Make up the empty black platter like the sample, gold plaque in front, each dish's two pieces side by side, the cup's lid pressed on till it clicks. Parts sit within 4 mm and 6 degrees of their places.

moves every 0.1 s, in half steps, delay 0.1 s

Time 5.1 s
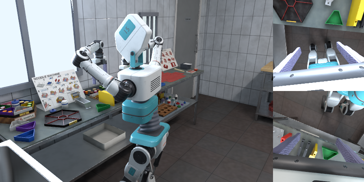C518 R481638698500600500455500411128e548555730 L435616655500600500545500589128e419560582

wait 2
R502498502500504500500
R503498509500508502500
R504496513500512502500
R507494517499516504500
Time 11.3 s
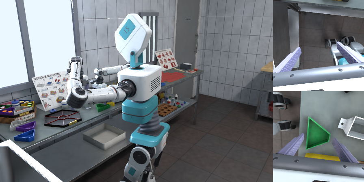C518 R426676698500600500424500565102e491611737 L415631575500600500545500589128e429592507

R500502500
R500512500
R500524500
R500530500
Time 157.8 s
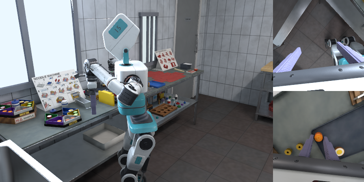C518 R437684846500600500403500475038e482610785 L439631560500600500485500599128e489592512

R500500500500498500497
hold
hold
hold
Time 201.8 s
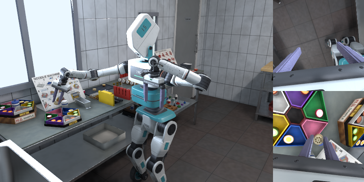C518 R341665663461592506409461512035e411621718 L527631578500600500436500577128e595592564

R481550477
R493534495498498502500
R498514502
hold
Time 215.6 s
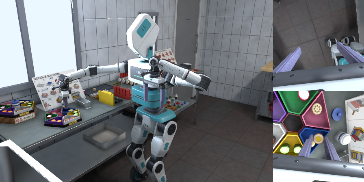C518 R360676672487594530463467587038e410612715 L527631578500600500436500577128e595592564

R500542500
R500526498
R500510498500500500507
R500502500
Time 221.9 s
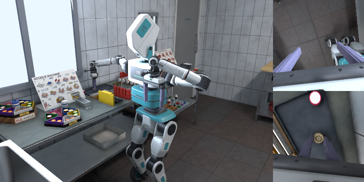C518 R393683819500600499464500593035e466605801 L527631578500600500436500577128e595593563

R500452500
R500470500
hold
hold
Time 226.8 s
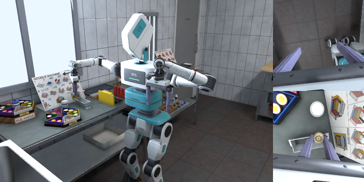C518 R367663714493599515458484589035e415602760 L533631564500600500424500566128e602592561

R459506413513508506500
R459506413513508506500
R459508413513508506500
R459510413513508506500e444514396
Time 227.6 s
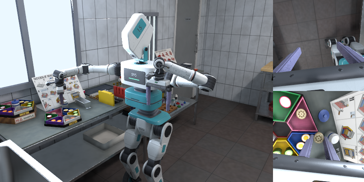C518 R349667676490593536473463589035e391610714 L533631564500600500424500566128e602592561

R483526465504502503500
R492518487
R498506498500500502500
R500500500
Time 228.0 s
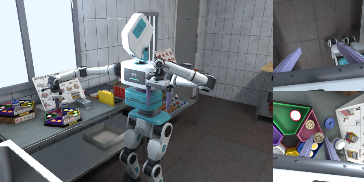C518 R346672669489591539476459588035e391612708 L533631564500600500424500566128e602592561

hold
R500504500
R500520500
R500536500
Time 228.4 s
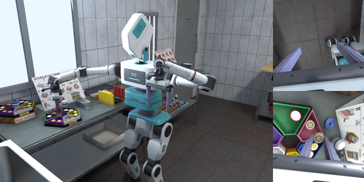C518 R346673669489591539476459588035e391612708 L533631564500600500424500566128e602592561

R498544500
R500544502
R500528500
R500512500500500500506
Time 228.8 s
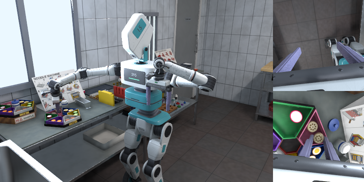C518 R346682669489591540476459588035e391615707 L533631564500600500424500566128e602592561

hold
hold
hold
hold
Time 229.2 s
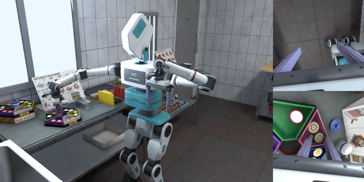C518 R346682669489591539476459588041e391615707 L533631564500600500424500566128e602592561

hold
R500478500
R502452502500498500500
R512432516498492500500
R523424536496484497500
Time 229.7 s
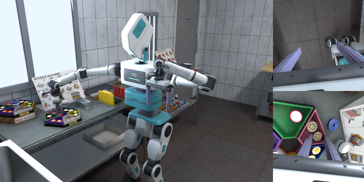C518 R347675669488591539474459588041e391612711 L533631564500600500424500566128e602592561

R533438558494474497500
R541458573494466497500
R544472580495464495500
R544476578493464493500
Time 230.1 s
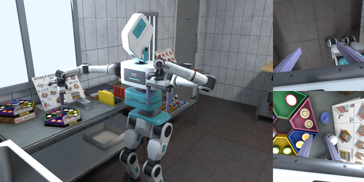C518 R354663683482593532456463582041e396608733 L533631564500600500424500566128e602592561

R542478580493464493500
R538478579495464493500
R536478581495464493500
R532478580495464493500
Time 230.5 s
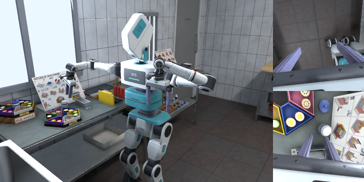C518 R363658700478595522433469568041e411603756 L533631564500600500424500566128e602592561

R530478580495464493500e583492574
R528476579495464493500
R525476583497464491500
R521476584497464491500
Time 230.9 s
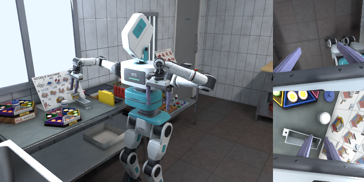C518 R369653718478597512416475548041e430602771 L533631564500600500424500566128e602592561

R519476584497462491500
R517478584499462492500e565508526
R513478583499464492500e552508518
R511478585499464492500e550482514
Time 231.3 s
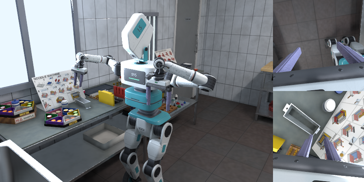C518 R373648737481598504404481523041e445603777 L533631564500600500424500566128e602592561

R507476586501462492500
R506476588501462492500e528474504
R502476587501462492500e518468501
R498476589501464492500e506474499
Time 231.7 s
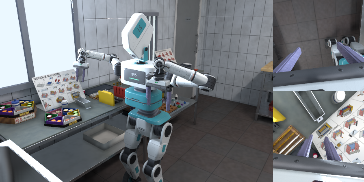C518 R374643756487599499401487495041e452597779 L533631564500600500424500566128e602592561

R496476590503464492500e495468495
R494478590503462492500e489460490
R489478591505462493500e478458486
R488478591505462495500e468456483
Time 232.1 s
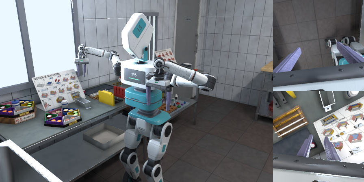C518 R373637776494600497406493468041e449589777 L533631564500600500424500566128e602592561

R484494591505464495500e461464480
R482516586505466495500
R485552568505472495500
R490588549505480497500
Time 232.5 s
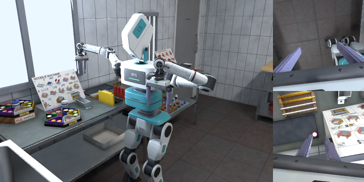C518 R370638794499600498417498445041e440586773 L533631564500600500424500566128e602592561

R493604531504488499500
R495608517504494501500
R496608510502496500500
R499602506
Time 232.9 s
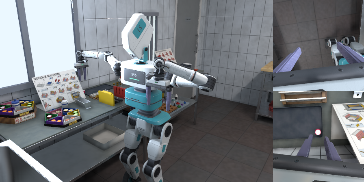C518 R368661801500600500422500438041e438595774 L533631564500600500424500566128e602592561

R500582502502498500500
R498558500e498524502
R498530500e496518501
hold
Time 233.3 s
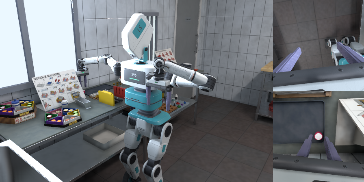C518 R368677801500600500423500437041e438600774 L533631564500600500424500566128e602592561

hold
hold
hold
R502518502
R502536502
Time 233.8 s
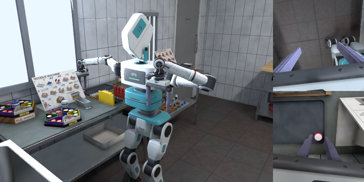C518 R368678801500600500423500437041e438601775 L533631564500600500424500566128e602592561

R498536502
R498526500
R500514500
hold
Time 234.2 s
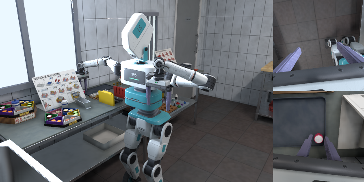C518 R368685802500600500423500437041e437603774 L533631564500600500424500566128e602592561

hold
R500500498500500500497
R500500500500500500496
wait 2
R500500498500500500497
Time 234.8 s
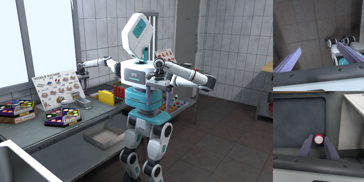C518 R368685802500600500423500437037e437603774 L533631564500600500424500566128e602592561

hold
R500500500500500500497
hold
R500496500
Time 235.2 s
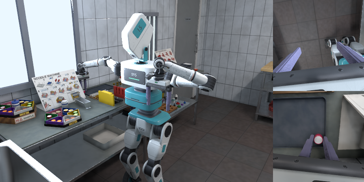C518 R368685801500600500423500437033e437603774 L533631564500600500424500566128e602592561

R500478500
R500458500
R500450500500502500496
R500452500500502500509
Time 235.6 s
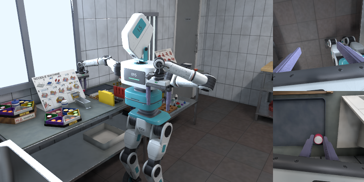C518 R368679801500600500422500437033e437600774 L533631564500600500424500566128e602592561

R502472500
R502492500
hold
hold
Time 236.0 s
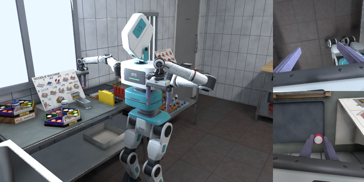C518 R368674801500600500422500437033e438598775 L533631564500600500424500566128e602592561

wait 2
R500478500
R500452500
R500424498e502480498
R499404496
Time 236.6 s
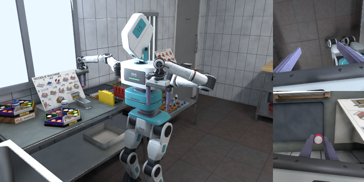C518 R368666801500600500422500437033e438595774 L533631564500600500424500566128e602592561

R500396490
R501396484498498500500
R500398476
R500404464498496502500
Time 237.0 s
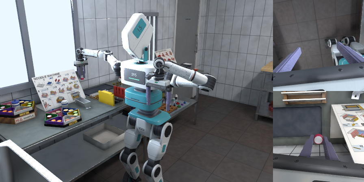C518 R368644799500600500423500437033e437586772 L533631564500600500424500566128e602592561

R498430437497494504500
R497460415497494504500
R496490400495492503500e526484504
R495512394493492505500
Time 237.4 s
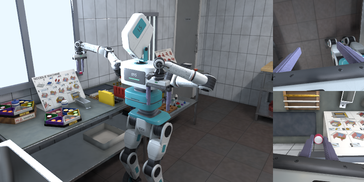C518 R368631784497600499425497434033e442581772 L533631564500600500424500566128e602592561

R493524392493492505500
R493524392493492505500
R491524391493492503500
R489524393493490505500
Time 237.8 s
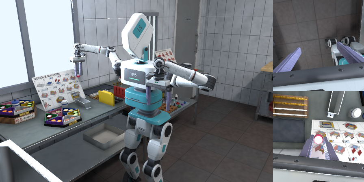C518 R366635761494600495430492429033e443582773 L533631564500600500424500566128e602592561

R487522393493490505500
R486522395493492505500
R486522395493492503500
R484522394493492503500
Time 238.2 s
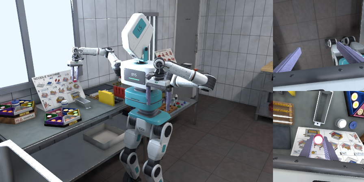C518 R364640737491599491435487425033e437584771 L533631564500600500424500566128e602592561

R482522394493492505500
R480522396493492505500e449526480
R480520396493492505500
R478520395493490505500
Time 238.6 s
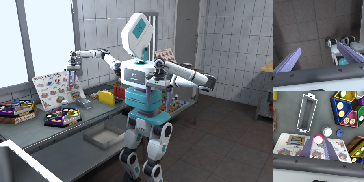C518 R360645714489598486440482422033e426589767 L533631564500600500424500566128e602592561

R478522397495490503500
R476522397495492503500
R474522397493492505500
R474520397493492505500
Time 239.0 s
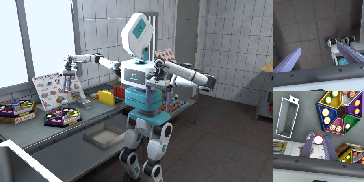C518 R355650691488598481446478419033e412598757 L533631564500600500424500566128e602592561

R474520397493492505500
R472522396493492505500
R470522398495492505500
R468520398495492505500
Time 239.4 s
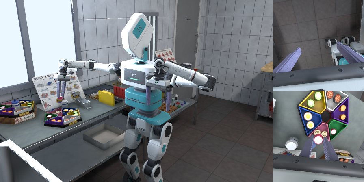C518 R350654668486596476452472417033e400611740 L533631564500600500424500566128e602592561

R467522400493492503500e465532417
R469526402493492503500e472528419
R470538408493492505500e481528428
R472554421495494505500
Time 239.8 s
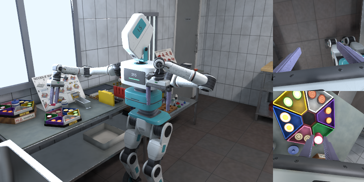C518 R343660646487595471458468415033e394619722 L533631564500600500424500566128e602592561

R482554450
R491548478498498502500
R496530497
hold
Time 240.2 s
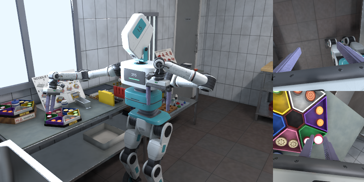C518 R340671636486594469460466415033e393622717 L533631564500600500424500566128e602592561

hold
hold
hold
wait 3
R500518502
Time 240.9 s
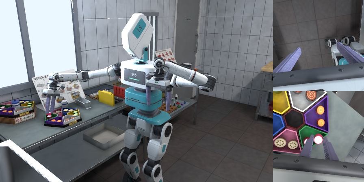C518 R340671637486594469460466415033e393622717 L533631564500600500424500566128e602592561

R500538502500502500500
R498548500
R500544500
R500526500
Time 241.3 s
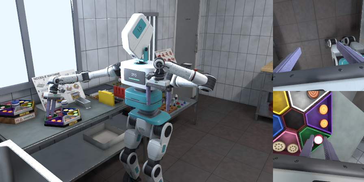C518 R340680637486594469460466415033e394625718 L533631564500600500424500566128e602592561

R500510500500500502510
R500502500500500500505
hold
R500500498500500500500
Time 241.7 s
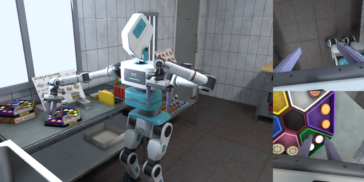C518 R340682637485594469460466415038e394626718 L533631564500600500424500566128e602592561

hold
hold
hold
hold
R500480500
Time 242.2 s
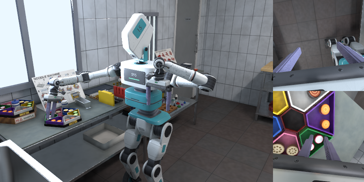C518 R340682637485594469460466415038e394626718 L533631564500600500424500566128e602592561

R501460506
R503446529504500499500
R507444556507500495530
R510456579509502493500
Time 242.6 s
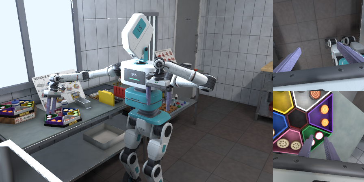C518 R341671643486595472459468414038e394621721 L533631564500600500424500566128e602592561

R513474595513502494500
R514488603515500494500
R512494603513500492500
R514496603513502492500
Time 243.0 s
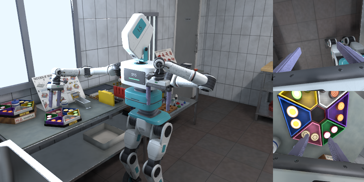C518 R343667665490598481457479412068e397616734 L533631564500600500424500566128e602592561

R514496603515502492500
R514496603515500492500
R514498603513500492500
R514502603513502492500
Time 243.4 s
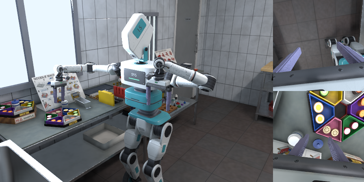C518 R346667688495600492456490411068e403609745 L533631564500600500424500566128e602592561

R513504597513502492500
R510508577511500494500
R506512552507500495500
R502510525
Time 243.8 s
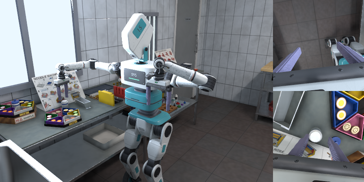C518 R348668704500600499455499411068e407604751 L533631564500600500424500566128e602592561

R501504506502500500500
R502500500502500500500
hold
R500502500
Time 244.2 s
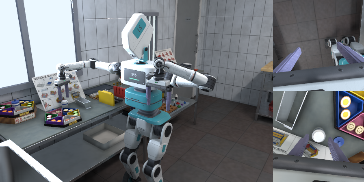C518 R348669705500600500455500411068e407603752 L533631564500600500424500566128e602592561

R498516498
R500532498
R500542500
R500544500
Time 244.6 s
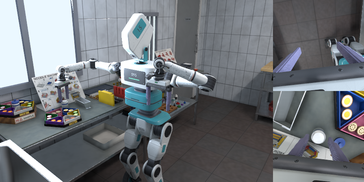C518 R348675705500600500455500411068e407604752 L533631564500600500424500566128e602592561

R500534500
R500524500
R500512500
hold
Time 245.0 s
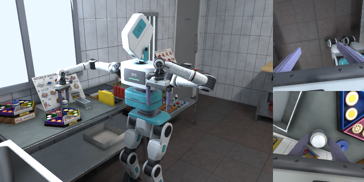C518 R348680705500600500455500411068e407604751 L533631564500600500424500566128e602592561

hold
R500498500500500500497
hold
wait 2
R500500500500500500497
